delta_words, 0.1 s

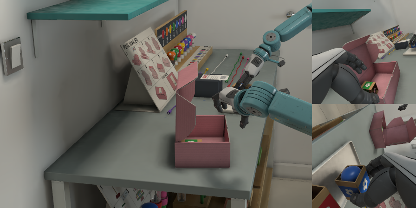R 319 578 1989, -50 84 23, -42 0 -91, 44, tips 16 16 124, 21 75 125, 4 75 125. L 198 474 1360, 7 80 59, 60 44 -67, 63, tips 15 -8 124, 21 -86 126, 4 -86 125. Base. Camera 653, -1 30 95, 100 3 0

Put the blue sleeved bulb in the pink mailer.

R left 6 up 41 near 12 ccw 1 close 15t501510499i500493499m500496499 L right 0 open 1t500500500i500500500m500500500
